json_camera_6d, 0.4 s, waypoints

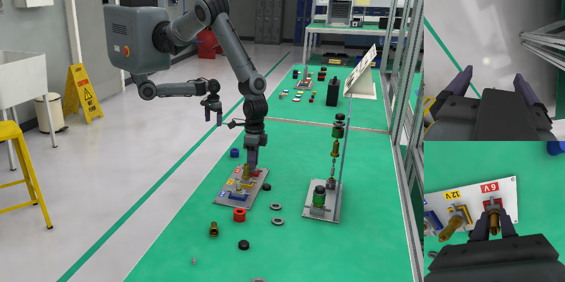R 146 80 1411, -1 92 39, 34 -36 87, 27. L 8 -111 2239, 0 92 39, 62 31 -72, 94. Base. Camera 1468, 0 -92 -39
{"right": {"position": [0.146, 0.080, 1.411], "rotation": [-0.941, -0.138, 0.310, 0.339, -0.363, 0.868], "gripper": 0.027}, "left": {"position": [0.008, -0.111, 2.239], "rotation": [0.785, -0.237, 0.573, 0.620, 0.305, -0.723], "gripper": 0.094}, "base": [0.000, 0.000, 0.000]}

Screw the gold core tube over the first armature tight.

{"right": {"position": [0.146, 0.080, 1.411], "rotation": [-0.937, -0.142, 0.320, 0.350, -0.361, 0.865], "gripper": 0.042}, "left": {"position": [0.008, -0.111, 2.239], "rotation": [0.785, -0.237, 0.572, 0.620, 0.305, -0.723], "gripper": 0.094}, "base": [0.000, 0.000, 0.000]}
